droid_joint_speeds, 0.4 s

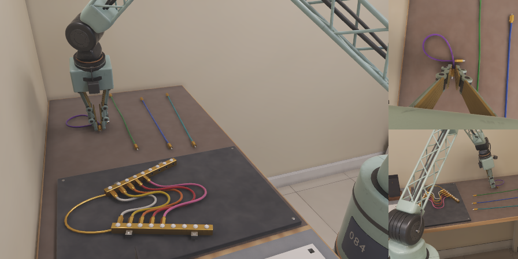R joints 39 48 84 -19 40 67, 721 -645 28, -1 -26 -97, -100 4 0, 11. Torso joints 7. Base. Camera 751 384 547, -31 -82 -48, -94 34 2

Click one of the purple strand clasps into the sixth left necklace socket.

[-0.03, -0.16, -0.05, 0.09, 0.18, -0.03, 1.00, 0.000, 0.000, 0.000, 0.000]
